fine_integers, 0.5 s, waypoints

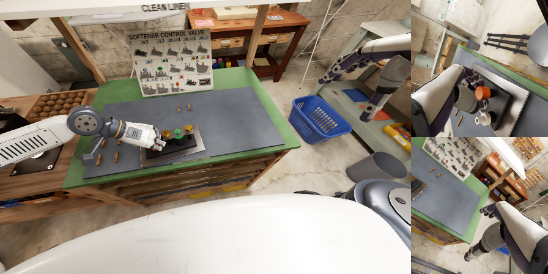R 289 -346 1195, 0 0 -100, 100 0 0, 96, tips 15 -12 123, 21 106 124, 4 106 125, -13 107 122, -28 104 102. L 417 133 924, 31 -13 -94, 37 93 0, 30, tips 15 -23 125, 24 -69 125, 7 -68 126, -10 -40 66, -22 -39 59. Base. Head -11 57. Camera 118 -13 1389, 54 -10 -84, -19 -98 0
28941,-34562,119501,22212,22213,2,9600,1495,-1203,12307,2111,10564,12424,395,10632,12533,-1254,10668,12163,-2813,10436,10223,41656,13279,92393,5339,27512,-971,2997,1541,-2341,12453,2375,-6888,12538,666,-6789,12580,-1035,-3991,6591,-2159,-3925,5906,0,0,0,-1924,9941

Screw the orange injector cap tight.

28941,-34574,119492,22214,22215,2,9600,1492,-1200,12307,2113,10562,12425,393,10631,12533,-1256,10665,12164,-2814,10435,10224,41735,13308,92396,10662,26089,-1890,912,1867,-5644,11263,2176,-5388,12048,543,-5167,11936,-1035,-3991,6291,-2060,-3925,5706,1,-11,0,-1898,9936
